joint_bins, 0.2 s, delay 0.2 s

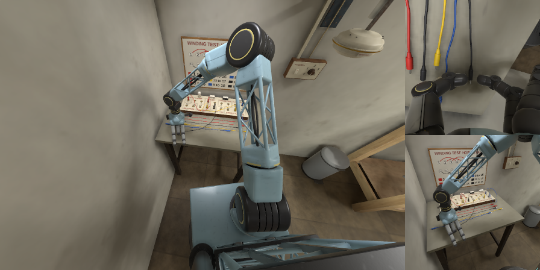R joints 5 47 43 106 -39 47 -122, 622 289 21, -7 0 -100, -100 1 7, 17, tips 0 -22 158, 30 125 156, 0 19 160, -30 124 157. Torso joints 445. Base. Camera 13 195 787, 58 -7 -81, -12 -99 0

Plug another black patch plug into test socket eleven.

127 129 127 127 127 128 128 27 128 128 128 128 128 128 128 128 128 128 128 128 128 128 128 128
